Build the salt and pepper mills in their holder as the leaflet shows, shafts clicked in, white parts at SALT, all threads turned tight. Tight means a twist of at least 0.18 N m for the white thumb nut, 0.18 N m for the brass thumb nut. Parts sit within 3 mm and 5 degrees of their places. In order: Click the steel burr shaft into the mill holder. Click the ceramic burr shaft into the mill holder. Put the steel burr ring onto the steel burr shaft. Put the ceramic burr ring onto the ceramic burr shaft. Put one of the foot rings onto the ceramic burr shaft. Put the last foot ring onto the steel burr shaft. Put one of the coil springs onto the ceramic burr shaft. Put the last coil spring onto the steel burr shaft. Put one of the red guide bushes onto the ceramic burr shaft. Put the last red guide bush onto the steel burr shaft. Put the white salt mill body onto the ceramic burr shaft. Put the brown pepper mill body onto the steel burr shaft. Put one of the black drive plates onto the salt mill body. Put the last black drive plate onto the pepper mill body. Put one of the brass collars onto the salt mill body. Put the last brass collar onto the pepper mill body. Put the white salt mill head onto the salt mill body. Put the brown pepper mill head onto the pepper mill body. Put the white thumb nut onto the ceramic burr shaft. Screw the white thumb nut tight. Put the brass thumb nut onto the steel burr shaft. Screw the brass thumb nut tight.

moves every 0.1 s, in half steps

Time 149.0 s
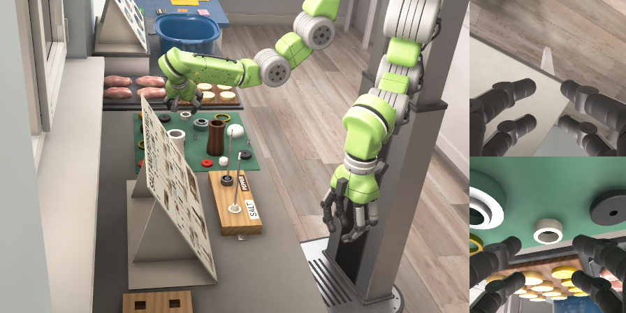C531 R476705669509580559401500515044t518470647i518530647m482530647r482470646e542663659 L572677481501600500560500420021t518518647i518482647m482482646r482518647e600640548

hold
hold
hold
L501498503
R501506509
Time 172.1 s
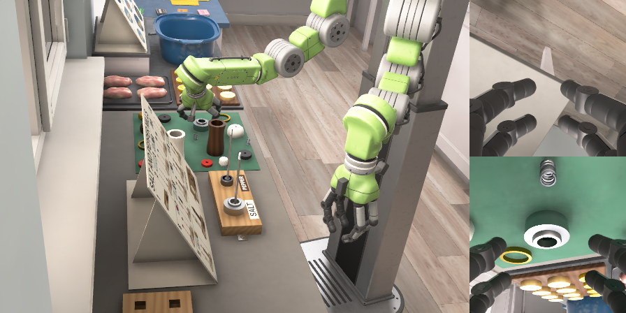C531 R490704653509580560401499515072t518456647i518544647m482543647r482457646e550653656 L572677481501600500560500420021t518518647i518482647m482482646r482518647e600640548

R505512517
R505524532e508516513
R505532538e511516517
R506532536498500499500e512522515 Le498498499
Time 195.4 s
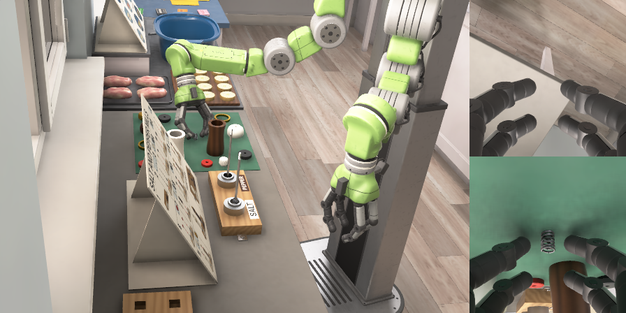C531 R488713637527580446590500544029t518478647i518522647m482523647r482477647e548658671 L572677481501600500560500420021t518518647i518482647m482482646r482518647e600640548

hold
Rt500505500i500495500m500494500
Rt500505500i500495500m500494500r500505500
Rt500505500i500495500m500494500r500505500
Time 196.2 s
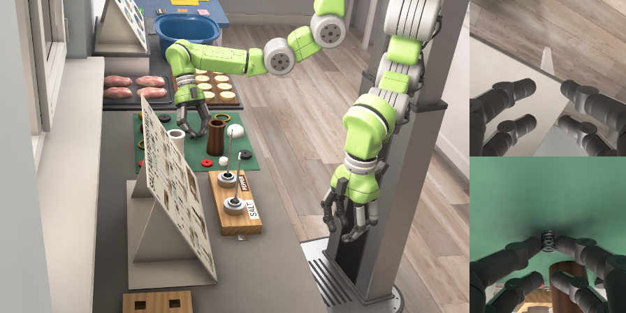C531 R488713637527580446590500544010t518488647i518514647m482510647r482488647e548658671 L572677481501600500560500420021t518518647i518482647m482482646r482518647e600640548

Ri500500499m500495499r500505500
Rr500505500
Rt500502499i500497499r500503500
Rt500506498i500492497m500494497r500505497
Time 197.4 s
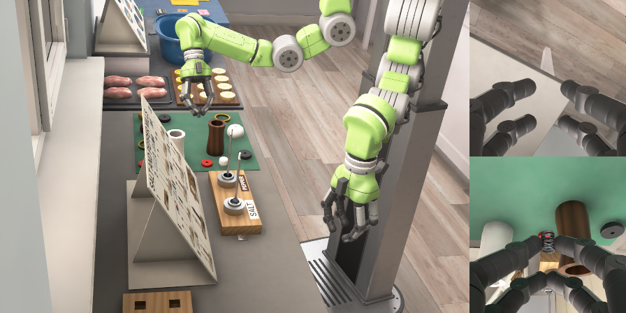C531 R490688632515581443597500526008t519489646i518513647m482505646r482493646e555655671 L572677481501600500560500420021t518518647i518482647m482482646r482518647e600640548

R523410442498556499500
R525426443496556499500
R523444449496550499500
R522454446498550499500
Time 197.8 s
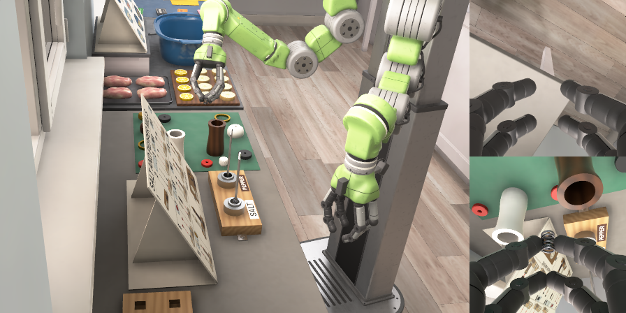C531 R494673620492580441599501487008t519489646i518513647m482505646r482493646e565659669 L572677481501600500560500420021t518518647i518482647m482482646r482518647e600640548

R526452435501562498500
R529452425498572499500
R533454421497576501500
R532462418498578499500
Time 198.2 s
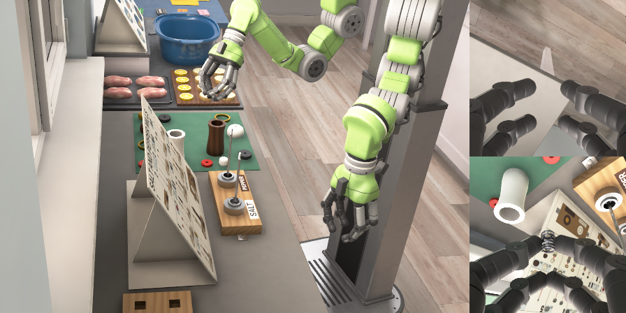C531 R498663605465581452581501442008t519489646i518513647m482505646r482493646e571661668 L572677481501600500560500420021t518518647i518482647m482482646r482518647e600640548

R531472415498580499500
R531482415498580499500
R531486415497578501500
R531492415497578501500
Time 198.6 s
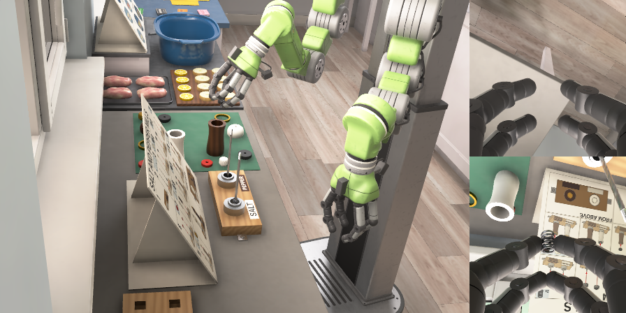C531 R504659587444580479536501407008t519489646i518513647m482505646r482493646e567657654 L572677481501600500560500420021t518518647i518482647m482482646r482518647e600640548

R531496415497578501500
R528504427499568502500
R521518448500550500500
R510524472498530499500
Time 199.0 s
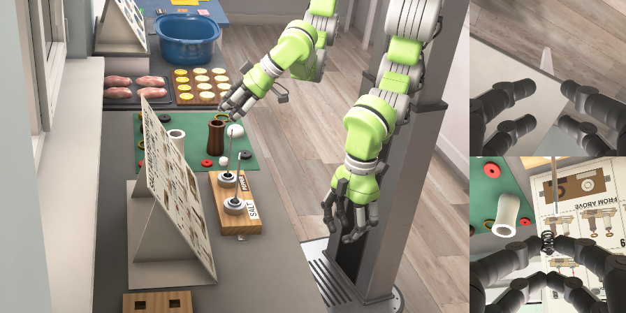C531 R509660572440580508488501401008t519489646i518513647m482505646r482493646e565647633 L572677481501600500560500420021t518518647i518482647m482482646r482518647e600640548

hold
R501502504
hold
hold
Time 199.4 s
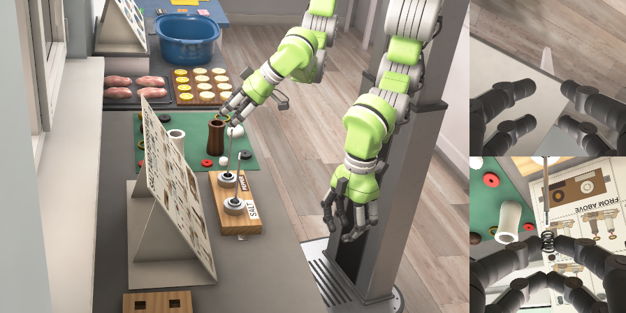C531 R509662571441580510483500402008t519489646i518513647m482505646r482493646e565647631 L572676481501600500560500420021t518518647i518482647m482482646r482518647e600640548

hold
R502508501
R501516503
R501522504
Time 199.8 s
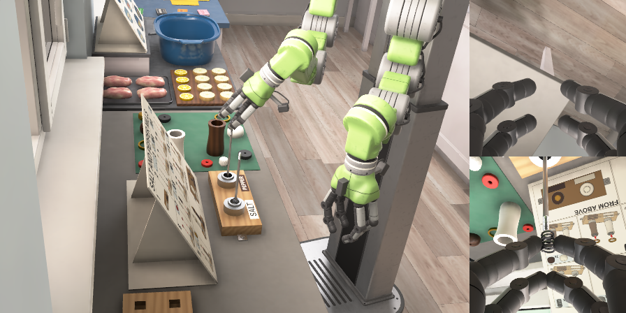C531 R509664571441580510483500401008t519489646i518513647m482505646r482493646e565648631 L572677481501600500561500420021t518518647i518482647m482482646r482518647e600640548

R501530504502502501500
R501550503
R502572501500500500500
R501586503
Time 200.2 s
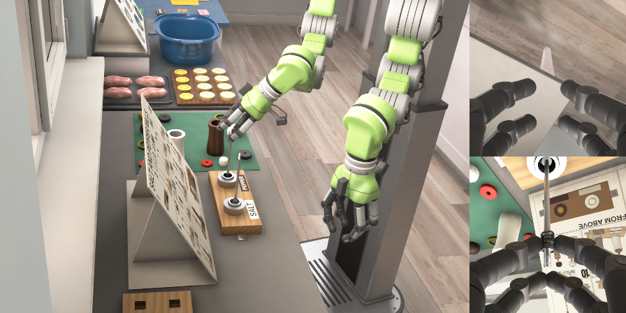C531 R509675571441580511482501402008t519489646i518513647m482505646r482493646e566654633 L572677481500600500560500420021t518518647i518482647m482482646r482518647e600640548

R501590503
R501592503
R501588503
R501568503
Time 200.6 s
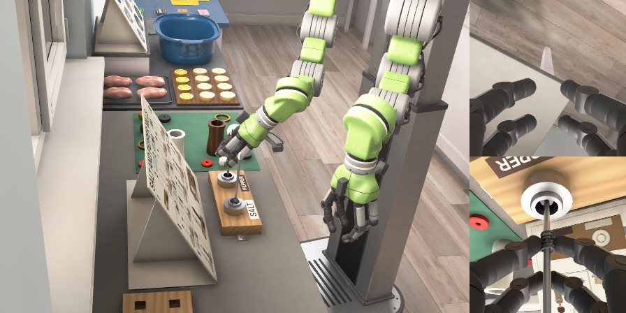C531 R509694571441580512482501402008t519488646i518512647m482505646r482493646e567661636 L572677481500600500560500420021t518518647i518482647m482482646r482518647e600640548

R501544503
R501522503
hold
hold
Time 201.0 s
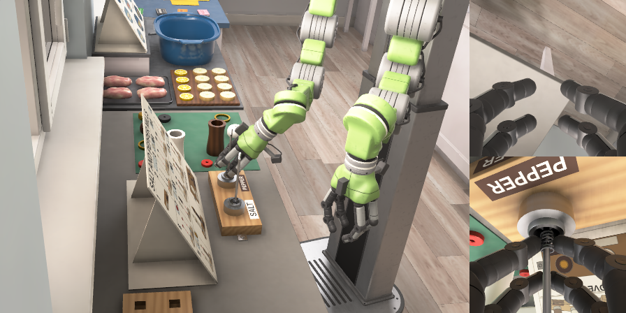C531 R509700571441580511482500402008t519488646i518512647m482505646r482493646e567663637 L572677481500600500560500420021t518518647i518482647m482482646r482518647e600640548

Ri501492497
Rt500505498i501492497m500493497r500506497
Rt500496502i501502501m500504502r500496502
Rt500476507i501521505m500526507r500476506
Rt500456506i500545505m500550506r500453506
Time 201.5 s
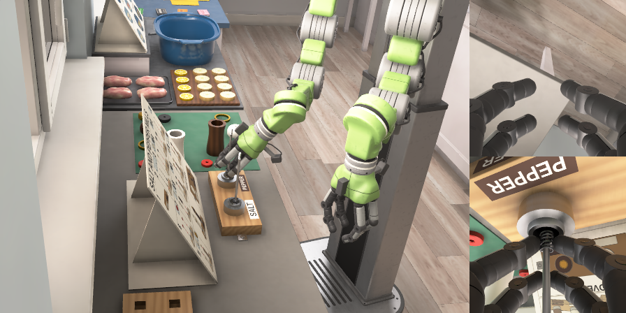C531 R509700571441580511482500402010t518487647i518512647m482506647r482491647e567663637 L572677481500600500560500420021t518518647i518482647m482482646r482518647e600640548

Rt500446500i500549502m500557501r500447501
Rt500466496i500544496m500542496r500462497
Rt500478494i500527494m500528493r500472494
Rt500489496r500485495
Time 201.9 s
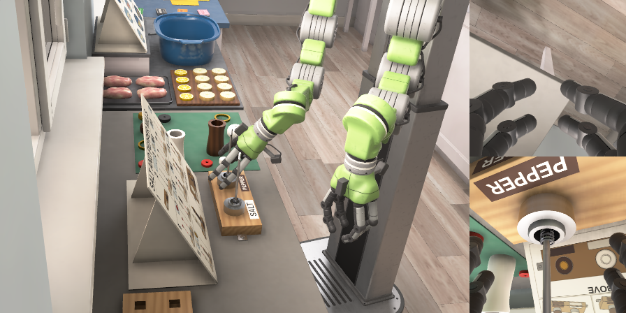C531 R509700571441580511482500402119t518432649i518567649m482566650r482435650e567663638 L572677481501600500560500420021t518518647i518482647m482482646r482518647e600640548

Rt500492497
hold
R501494503t500506500i500498499m500499499r500501499
R496470501t500514500i500492500m500493500r500507500
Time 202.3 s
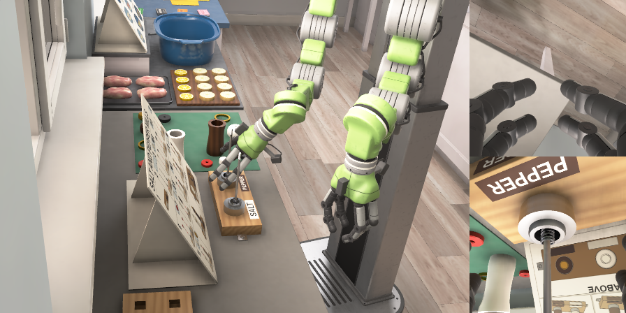C531 R509700571441580511482500402126t518426647i518573647m482573647r482427647e567663638 L572677481500600500560500420021t518518647i518482647m482482646r482518647e600640548

R488440498i500489500m500489500r500512500
R483414494t500510500i500489500m500489500r500512500
R481400493t500506500i500490500m500489500r500511500
R479392494500496500500t500505500i500490500m500490500r500511500
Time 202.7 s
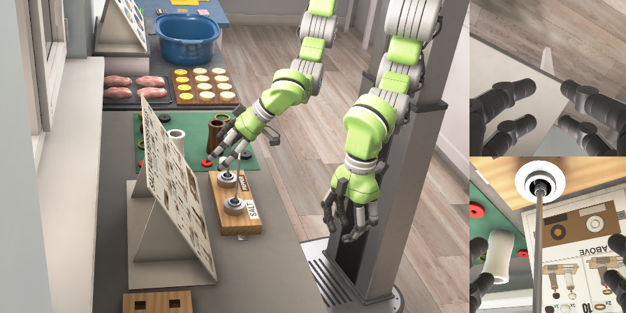C531 R506684569441580510483500401103t518441647i518560647m482560647r482441647e565658633 L572677481501600500560500420021t518518647i518482647m482482646r482518647e600640548

R480402497501488498500t500504500i500489500m500489500r500512500
R485440501500470494500t500505500i500490500m500489500r500512500
R492480505500456489500t500507500i500489499m500489499r500512496
R491512512501470479500t500508500i500489494m500489493r500512490
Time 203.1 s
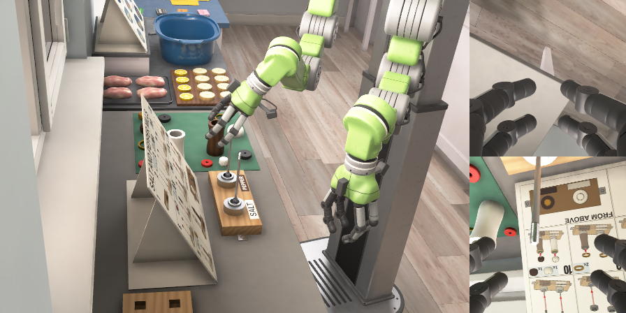C531 R503671569444583499503500400085t518447647i518548647m482547647r482455646e562654634 L572677481500600500560500420021t518518647i518482647m482482646r482518647e600640548

R489524517502494471500t500508500i500489490m500488488r500513485
R491522514499528474500t500508497i500488485m500488485r500511488
R494516511498554482500t500509493i500490488m500491489r500503493
R496512511498566487500t500509490i500497493m500497494r500503497
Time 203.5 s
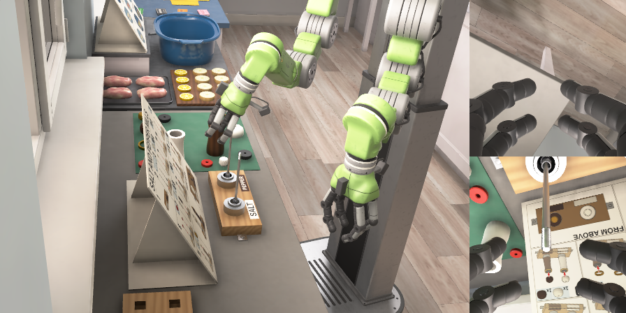C531 R501676571459591505488500401058t518458644i518532633m482531632r482469632e557651631 L572677481501600500560500420021t518518647i518482647m482482646r482518647e600640548

R496514518497564486500t500510487i500497498m500498498
R491530535492552480500t500509494i500499499m500497499
R485552554489532477500t500503502i500495498m500493498r500505498
R481568565490492475500t500497502i500499500m500499500r500501500
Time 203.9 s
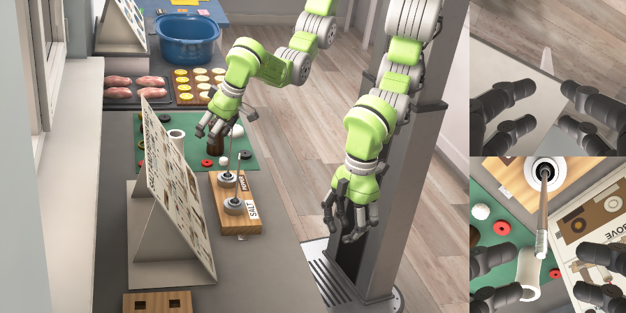C531 R500683578476596514452500412045t518469635i518529630m482528630r482471630e552650631 L572677481500600500560500420021t518518647i518482647m482482646r482518647e600640548

R482572566492454476500t500500496m500501501
R486570563493432478500t500503493r500498501
R486564557496426482500t500502496i500499500r500499500
R487562553499424485500t500501500i500496499m500497499r500503499
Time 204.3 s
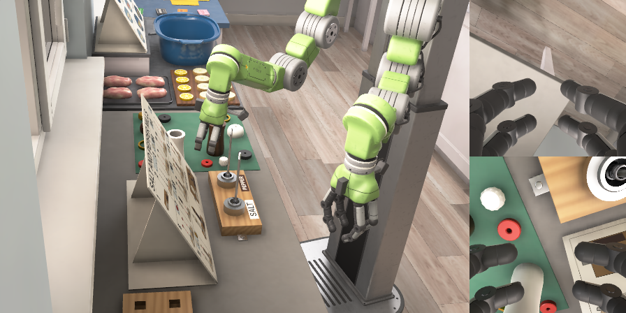C531 R496698590489599502493501400044t518469631i518529630m482528631r482471630e552660644 L572677481500600500560500420021t518518647i518482647m482482646r482518647e600640548

R486560550501426485500t500500499i500501500m500501500r500499500
R487552546503434486500t500500499i500499500m500499500r500501500
R490542539502448488500t500502498i500497499m500496499r500504499
R494522521502470494500t500502500i500501500m500501500r500499500
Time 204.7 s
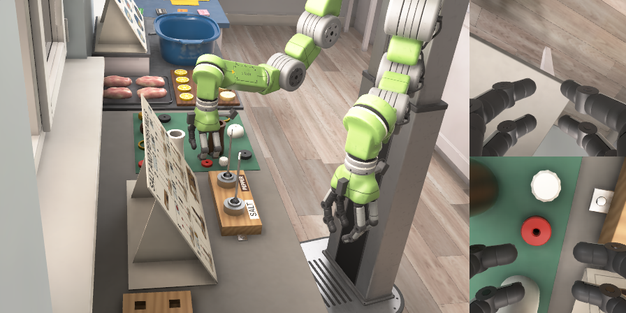C531 R494709599499600500540500408042t518470630i518527630m482527630r482473630e551662650 L572677481500600500561500420021t518518647i518482647m482482646r482518647e600640548

R499508508r500498501
R501498503500498500500i500503501
hold
hold
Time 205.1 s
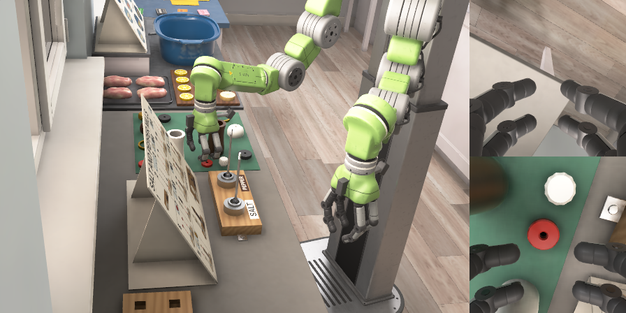C531 R494710600500600500544500410041t518471630i518529630m482528630r482471631e551662650 L572677481500600500560500420021t518518647i518482647m482482646r482518647e600640548

R500526506
R498550510
R499552508
R501538504
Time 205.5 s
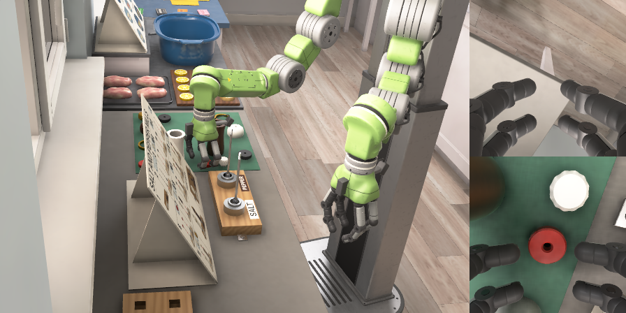C531 R494718601501600500544500410042t518471630i518529631m482529630r482471631e552664651 L572677481501600500560500420021t518518647i518482647m482482646r482518647e600640548

R501522503
hold
hold
hold
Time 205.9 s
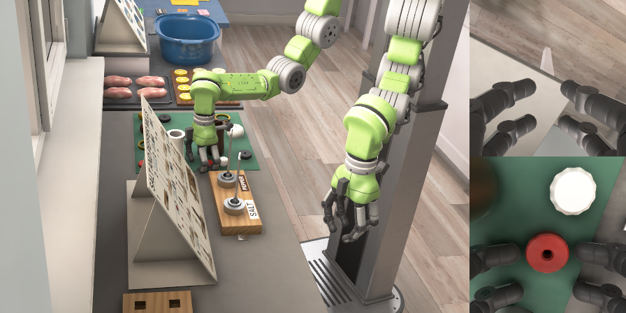C531 R494721601500600500544500410041t518471630i518529630m482529630r482471630e552665651 L572677481500600500561500420021t518518647i518482647m482482646r482518647e600640548

Rt500504500i500498500m500498500r500503500
Rt500506500i500492500m500492500r500508500
Ri500489500m500490500r500511500
Ri500495500m500495500r500505500
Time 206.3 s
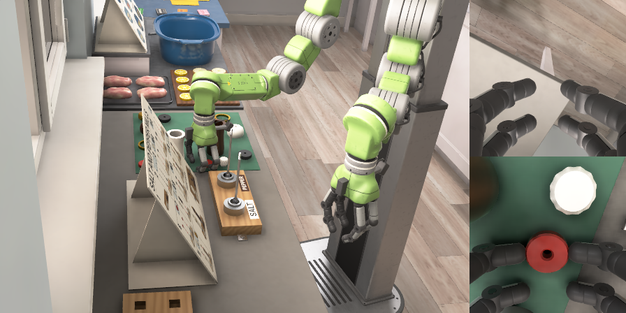C531 R494721601500600500544500410031t518476631i518523630m482521630r482478630e552665651 L572677481501600500560500420021t518518647i518482647m482482646r482518647e600640548

Rt500497500i500501500m500496500r500505500
Rt500498499i500498499m500499499r500501499
Rt500501499i500495498m500496498r500504498
Rt500504498i500491497m500493497r500506497
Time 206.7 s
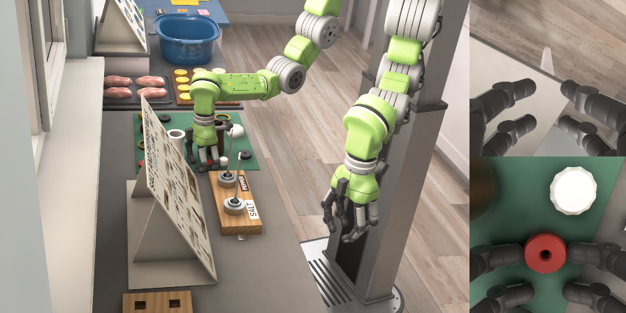C531 R494721601500600500544500410031t518475630i518522629m482519629r482482629e552665651 L572677481501600500560500420021t518518647i518482647m482482646r482518647e600640548

R501494503
R502468501t500507498i500491497m500494498r500506498
R501438503t500507499i500492499m500497500r500504500
R501412503t500506499i500493499m500499501r500502501
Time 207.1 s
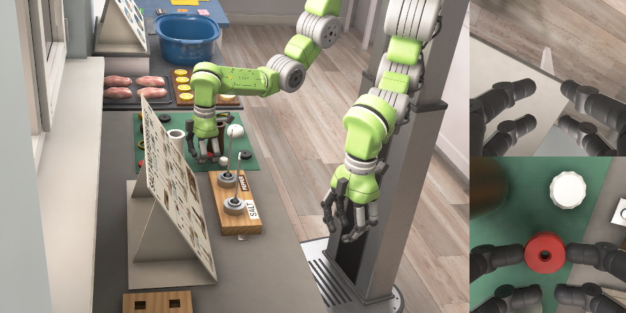C531 R494712601500600500544500410029t518476630i518521630m482512627r482488627e552664651 L572677481501600500560500420021t518518647i518482647m482482646r482518647e600640548

R499396504500502500500i500492498m500499501r500501501
R496388505t500506498i500490496m500499500r500501500
R497390509501502498500
R494396511501504498500t500505498i500492497m500501500r500499500
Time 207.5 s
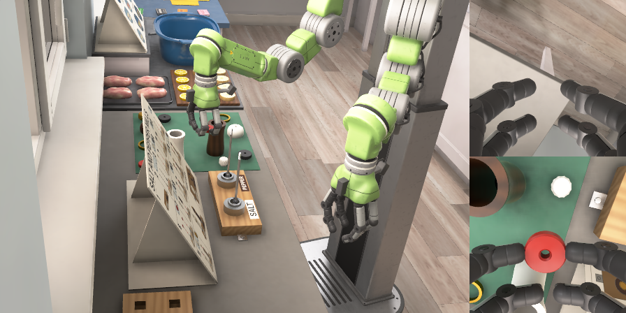C531 R493690602500600499543500410029t518476631i518521631m482512628r482488628e550655649 L572677481501600500560500420021t518518647i518482647m482482646r482518647e600640548

R492408516503506499500t500504498i500493497m500502501r500498501
R487424523503508499500t500503498i500494498m500503501r500497501
R481440534500510500500i500495498m500503501r500497501
R468454559500518500500t500503499i500496498r500497501
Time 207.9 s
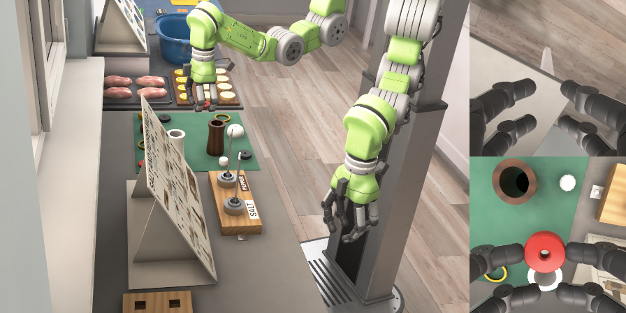C531 R490675608499600500536500407029t518476631i518521631m482514629r482486629e548642650 L572677481500600500560500420021t518518647i518482647m482482646r482518647e600640548

R457468578501524498500
R457482576501524498500
R463494565500522500500
R462510565502522501500t500504498i500494498r500501500
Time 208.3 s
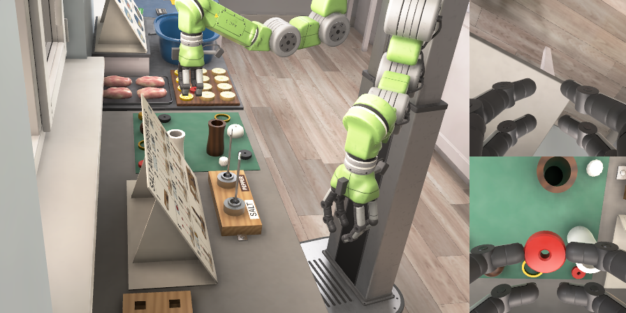C531 R481672623500600499520499402030t518476631i518521631m482515629r482484629e545637655 L572677481500600500560500420021t518518647i518482647m482482646r482518647e600640548

R460526570502524501500i500495498
R460548570501524503500
R463570565501520503500
R470584553500516500500i500494498m500499500
